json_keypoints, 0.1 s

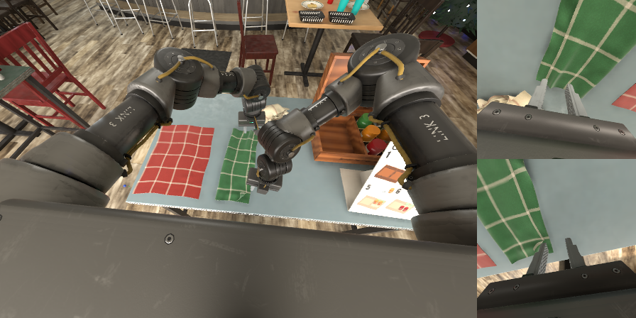R 328 -49 61, 0 10 -99, -11 -99 -10, 35. L 616 -2 61, 18 0 -98, -10 100 -2, 36. Base. Head 6 60. Camera 116 6 653, 49 5 -87, 10 -100 0
{"right": {"points": [328.5, -61.6, 180.8, 331.2, -22.4, 64.2, 325.2, -76.6, 58.7]}, "left": {"points": [594.7, -1.7, 178.6, 613.4, 26.2, 60.1, 618.8, -29.3, 61.0]}, "base": [0.0, 0.0, 0.000], "head": [0.098, 1.051]}

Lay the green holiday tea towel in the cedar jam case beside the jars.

{"right": {"points": [341.3, -64.4, 182.6, 348.0, -23.6, 66.3, 333.2, -79.2, 60.3]}, "left": {"points": [582.4, 14.5, 179.9, 594.3, 41.4, 60.2, 607.6, -13.2, 62.5]}, "head": [0.095, 1.050]}
